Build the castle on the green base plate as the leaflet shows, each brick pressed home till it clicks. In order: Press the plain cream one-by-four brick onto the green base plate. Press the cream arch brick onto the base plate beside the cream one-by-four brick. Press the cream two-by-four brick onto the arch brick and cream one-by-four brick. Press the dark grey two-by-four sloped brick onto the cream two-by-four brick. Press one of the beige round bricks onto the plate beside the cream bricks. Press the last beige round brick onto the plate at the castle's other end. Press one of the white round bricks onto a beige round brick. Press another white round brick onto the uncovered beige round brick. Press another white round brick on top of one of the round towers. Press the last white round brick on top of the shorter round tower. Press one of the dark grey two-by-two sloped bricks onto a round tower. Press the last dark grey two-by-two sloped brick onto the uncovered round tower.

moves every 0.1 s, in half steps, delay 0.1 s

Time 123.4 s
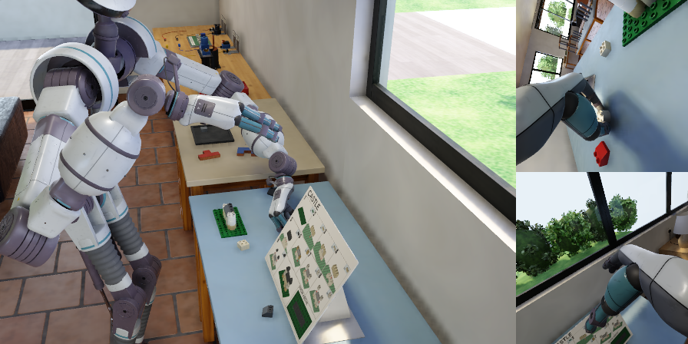C527 R496625552557561555576487436119t521486652i530630654m506630655e368680520 L531778671549581468554500584016t521467653i523418655m509444579e469685796

L500498500t501503500i500498500
L500492500t501507500i500493500m500501504
L500468500500502500500t500510500i499490499m500502508e510476509
L501444502500506500500t500511500i499489500m500502509
L503442503501518502500t500511500i499489500m500500509
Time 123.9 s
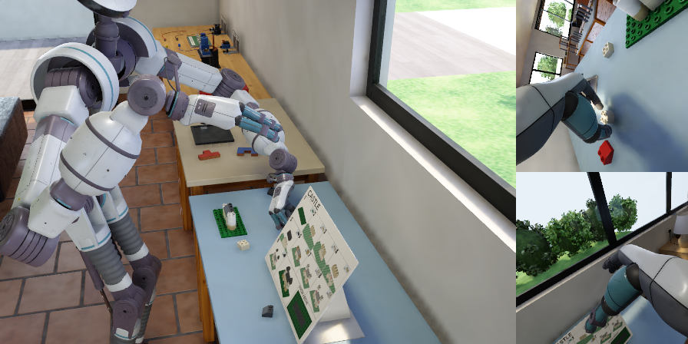C527 R497625552557561555576487436119t521486652i530630654m506630655e368680520 L531773671549581467555500583028t522475653i522409654m509446585e470683797

L503460507503530503500t499511500i499490500
L503480507503536503500i500493500m499500504
L505494507502538504500t500504500i500496500
L504502505502538504500t500501500m500500501e521504468
L504504505503538503500
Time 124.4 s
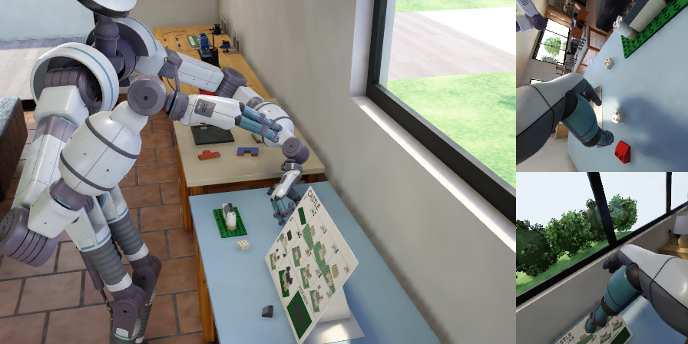C527 R497625552557561555576487436119t521486652i530630654m506630655e368680520 L532765672536582456577501564046t521488653i522397655m508446592e472680796

L505504507504538500500
L504504505504538500500
L507504506505538502500
L506504504505538502500e530492451
L503504503503532501500
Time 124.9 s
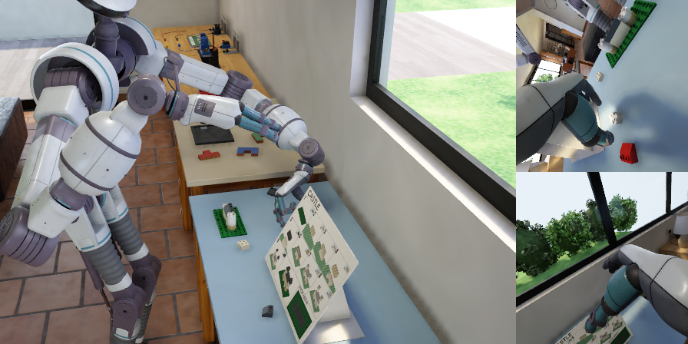C527 R496625552557561555576486436119t521486652i530630654m506630655e368680520 L532766674518584449594500533046t521488653i522397655m509446593e479681786

L503502503503522501500
L501504502503512501500
hold
hold
hold
L500518494t500498500i500501500
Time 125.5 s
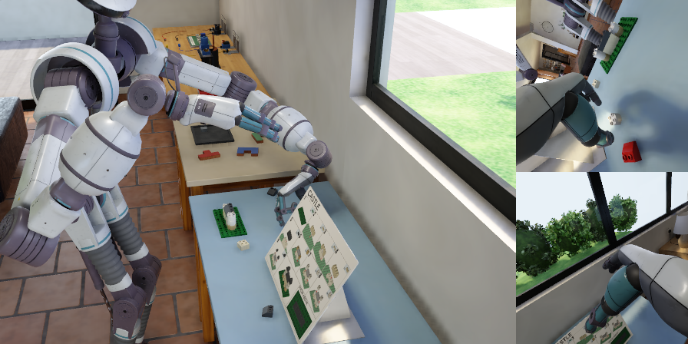C527 R496625552557561555576487436119t521486652i530630654m506630655e368680520 L532767674510585448598500519046t521488653i522397655m509446593e483680779

L498536490502498499500t500494500i500505500
L498546490t500491500i500508500e502516478
L503540490t500489500i500510500
L503528492t500489500i501511500
L500518496t500490500i501511500
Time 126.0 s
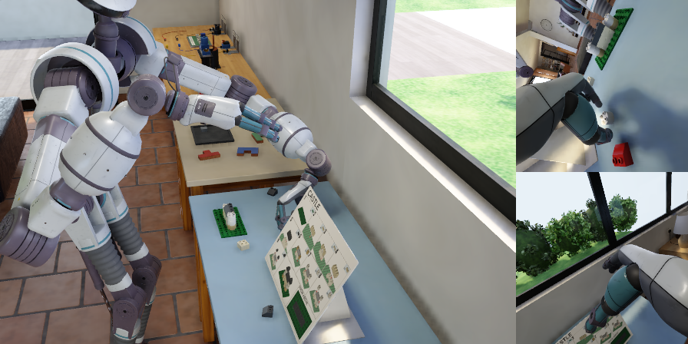C527 R497625551557561555576486436119t521486652i530630654m506630655e368680520 L532775672511585448598500520034t521479653i521405655m509446593e483683774

L502506499t500491500i501511500
Lt500491500i501511500
Lt500490500i500505500
Lt500501500i500501500
Lt501494498i501508498m500500498
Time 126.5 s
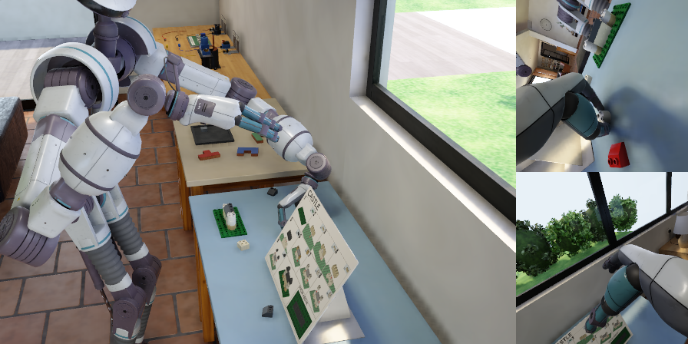C527 R496625552557561555576487436119t521486652i530630654m506630655e368680520 L532777671511585448598500520014t521467654i523418655m509446593e483684773

Lt502489496i503516495m500501496
Lt501492498i501510498
Li501508498m500500496
L498496501m500500496
L490472506m500500496
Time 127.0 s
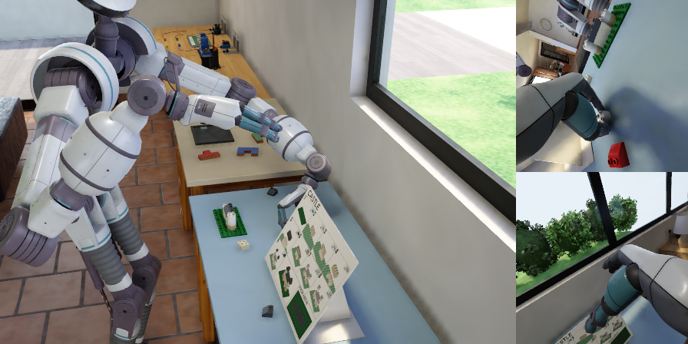C527 R496625552557561555576487436119t521486652i530630654m506630655e368680520 L532777671511585448598500520014t521467653i523420655m509446589e483684773

L477448513m500500496
L451448533t501491498i501509498m500500496e482470572
L423464551m500500496e467474589
L410478560t502488497i502511497m500500497e455480596
L408482561499500503500t502486497i502513496m500499497e451482591
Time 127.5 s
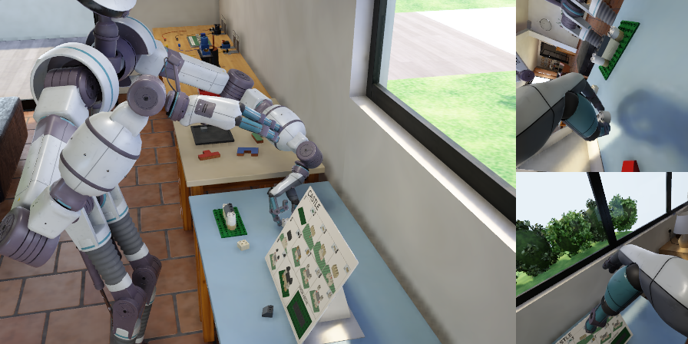C527 R497625551557561555576487436119t521486652i530630654m506630655e368680520 L522767678512585449598499521014t521467653i523420655m509446582e478679788

L407484559t502485496i503515495e447480586
L407484559t502483496i503517495m500498498e444476581
L406484560t502480495i503519494e441474578
L406484562499500503500e440472576
L406484562e439470572
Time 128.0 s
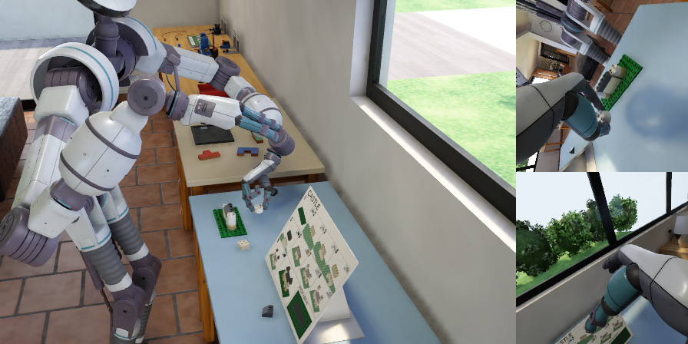C527 R497625551557561555576487436119t521486652i530630654m506630655e368680520 L498762694512585449598499521014t521467653i524421654m509444578e464673811

L409484558e436468567
L410486556500500500500e436468560
L416494549e441472552
L444512527t502487497i501513497e467490526
L474524504t503485496i502514496
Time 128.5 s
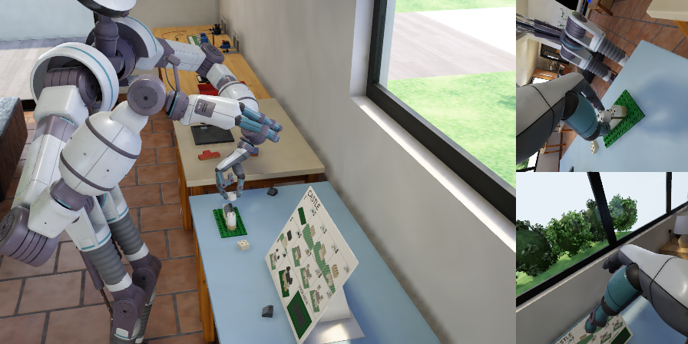C527 R496625552557561555576487436119t521486652i530630654m506630655e368680520 L473759709513585449598499522014t521466653i524421654m509444578e447664829

L491522495t502487497i501513496
L500512496501500502500t501493498i501508498
hold
hold
hold
